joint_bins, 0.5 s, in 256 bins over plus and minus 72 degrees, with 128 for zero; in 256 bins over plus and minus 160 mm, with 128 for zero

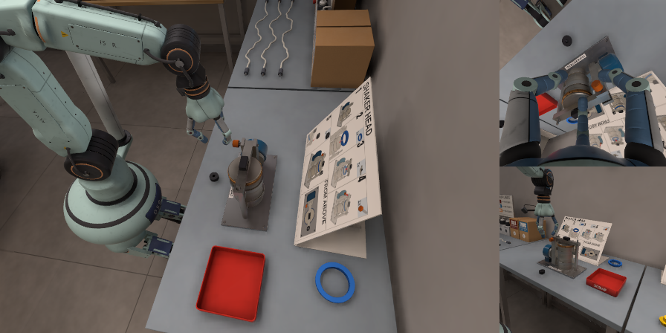R joints -7 -13 114 -1 64 -12, 337 39 213, 8 1 -100, 94 33 8, 54, tips 0 -35 146, 30 18 147, -30 18 146. Torso joints 181. Camera 506 -439 731, -11 58 -81, 99 6 -9

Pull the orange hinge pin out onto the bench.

126 136 117 126 130 165 96 128 128 128 128 128 128 128 128 128 128
